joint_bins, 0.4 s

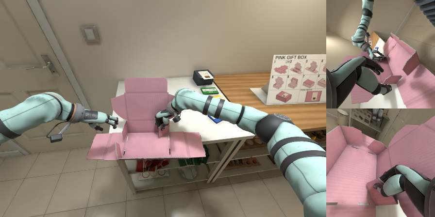R joints 66 42 -61 85 102 -69 18, 517 -68 913, -22 1 -98, 58 81 -12, 0, tips 18 38 101, 17 47 104, 3 42 102. L joints 56 67 -49 109 113 -58 -30, 482 154 1000, 27 -10 -96, -7 99 -12, 39, tips 13 -14 105, 18 -65 105, 3 -67 105. Torso joints 277. Base. Head -8 38. Camera 123 -11 1411, 73 -11 -68, -14 -99 1

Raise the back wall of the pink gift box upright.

128 128 128 129 128 128 129 0 128 128 128 128 128 128 128 128 128 169 69 99 40 177 63 126 81 128 117 127 128 136 127 128 133 128 128 128 128 128 128 128
